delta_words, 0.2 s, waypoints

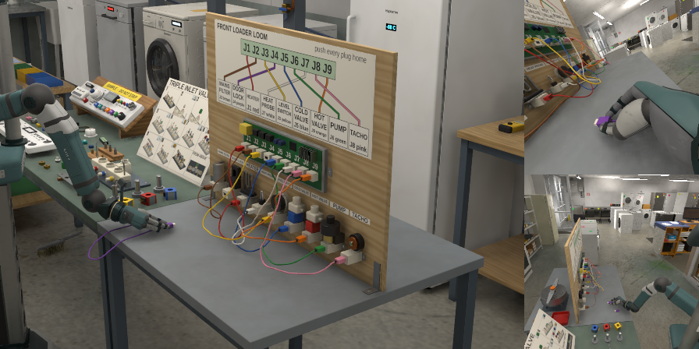R -311 974 2308, 83 42 36, 40 0 -92, 4, tips 15 32 124, 16 59 126, 7 44 66. Base. Camera 995, 0 33 94, 100 1 0

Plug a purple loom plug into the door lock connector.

R right 13 up 27 away 9 tipaway 1 tipright 2 close 4t501518495i502484494m500500498 B500500500
